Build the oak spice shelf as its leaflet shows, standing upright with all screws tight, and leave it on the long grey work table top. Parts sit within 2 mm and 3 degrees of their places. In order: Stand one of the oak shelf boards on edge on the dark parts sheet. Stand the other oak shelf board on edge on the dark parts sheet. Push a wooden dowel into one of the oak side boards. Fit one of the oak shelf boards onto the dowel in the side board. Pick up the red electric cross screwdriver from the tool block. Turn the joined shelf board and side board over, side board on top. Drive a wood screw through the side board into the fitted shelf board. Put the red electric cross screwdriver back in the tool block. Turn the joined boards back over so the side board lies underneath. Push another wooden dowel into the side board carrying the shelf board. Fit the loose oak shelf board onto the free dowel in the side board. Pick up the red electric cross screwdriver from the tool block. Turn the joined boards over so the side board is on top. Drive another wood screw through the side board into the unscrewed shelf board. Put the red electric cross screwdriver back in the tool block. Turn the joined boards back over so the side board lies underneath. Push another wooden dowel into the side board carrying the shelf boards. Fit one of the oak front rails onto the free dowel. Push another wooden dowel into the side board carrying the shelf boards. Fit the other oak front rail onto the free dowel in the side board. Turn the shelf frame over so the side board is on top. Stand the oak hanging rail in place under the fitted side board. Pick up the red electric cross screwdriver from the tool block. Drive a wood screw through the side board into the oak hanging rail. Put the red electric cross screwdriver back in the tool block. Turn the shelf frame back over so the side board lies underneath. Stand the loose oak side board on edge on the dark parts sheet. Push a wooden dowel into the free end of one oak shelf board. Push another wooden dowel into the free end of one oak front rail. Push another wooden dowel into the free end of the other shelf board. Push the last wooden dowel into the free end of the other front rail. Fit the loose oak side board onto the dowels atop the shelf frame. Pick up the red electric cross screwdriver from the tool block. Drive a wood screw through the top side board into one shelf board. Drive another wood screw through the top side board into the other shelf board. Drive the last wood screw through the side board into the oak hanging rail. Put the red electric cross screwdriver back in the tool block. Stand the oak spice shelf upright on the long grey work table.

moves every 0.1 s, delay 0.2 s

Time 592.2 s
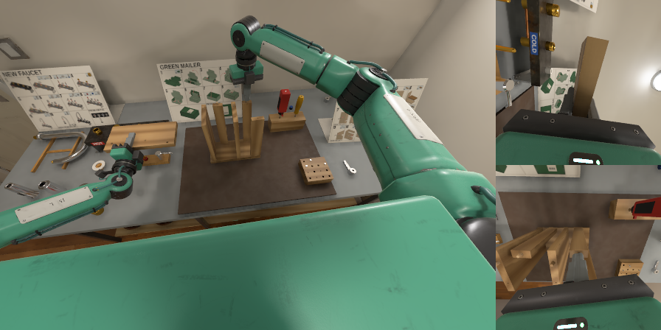C558 R500606396501600498595500532000e576565347 L389622362486500599500400500018e344581243 E491558

R503497499
R501488499500501500500
R492482497501502501500
R481483494501503501540
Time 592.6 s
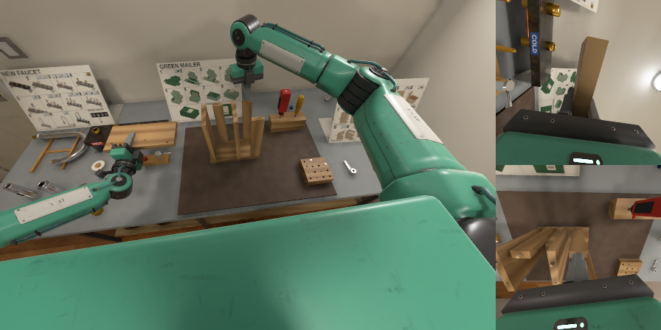C558 R500605395502600496595500532000e576565346 L389623361486501599500400501018e344581242 E491558

R467492493501506500540e470493503
R455499493501508500540e459494503
R449503493502509500522
R451504492502508501500
